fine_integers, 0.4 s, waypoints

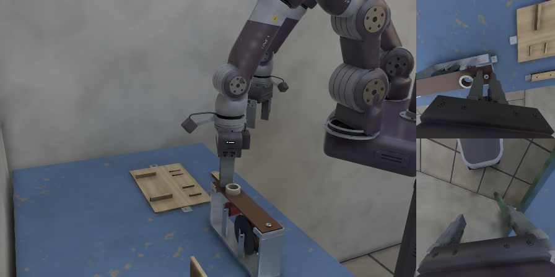R 412 -17 106, 0 0 -100, 0 100 0, 94. L 251 453 128, 0 1 -100, 58 -81 -1, 16. Base. Camera -167 1170 550, 51 -78 -37, -83 -56 3
41216,-1749,10630,0,-31404,29,9400,25110,45296,12819,-29822,-9613,-58,1593,0,0,0

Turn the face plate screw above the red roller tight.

41227,-1745,10628,2,-31406,16,9400,25212,45319,12424,-29271,-11154,-92,1663,8,-15,-3
